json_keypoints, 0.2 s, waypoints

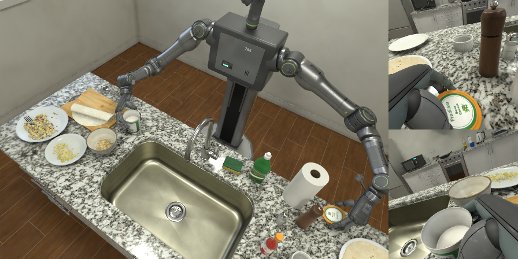R 657 -323 62, 14 81 -58, 98 -17 0, 69, tips 17 11 148, 24 97 149, 5 98 149, -15 96 145, -32 95 130. L 520 763 25, 7 -40 -92, -98 -18 1, 86, tips 18 -1 150, 27 -109 149, 7 -100 149, -12 -52 66, -26 -50 60. Camera 1261 377 1090, -57 -30 -77, -54 84 7
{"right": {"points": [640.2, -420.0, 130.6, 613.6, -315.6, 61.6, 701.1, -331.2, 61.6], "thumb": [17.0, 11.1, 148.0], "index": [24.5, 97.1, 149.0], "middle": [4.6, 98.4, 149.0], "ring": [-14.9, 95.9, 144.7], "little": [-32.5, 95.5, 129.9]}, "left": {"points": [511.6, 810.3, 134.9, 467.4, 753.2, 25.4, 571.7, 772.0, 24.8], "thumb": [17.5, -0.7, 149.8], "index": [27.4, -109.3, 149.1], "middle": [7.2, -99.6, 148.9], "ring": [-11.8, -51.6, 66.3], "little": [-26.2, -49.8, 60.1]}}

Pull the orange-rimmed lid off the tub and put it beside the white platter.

{"right": {"points": [640.4, -419.9, 130.0, 613.3, -315.4, 61.1, 701.7, -331.0, 61.0], "thumb": [17.5, 11.2, 148.0], "index": [24.5, 97.9, 149.2], "middle": [4.6, 99.2, 149.0], "ring": [-14.8, 96.8, 144.7], "little": [-32.4, 95.8, 129.9]}, "left": {"points": [511.4, 810.5, 134.7, 466.7, 753.3, 25.3, 572.0, 772.3, 24.6], "thumb": [18.1, -0.8, 149.9], "index": [27.2, -110.2, 149.0], "middle": [7.5, -100.5, 148.7], "ring": [-11.9, -51.8, 65.9], "little": [-25.8, -49.8, 60.1]}}
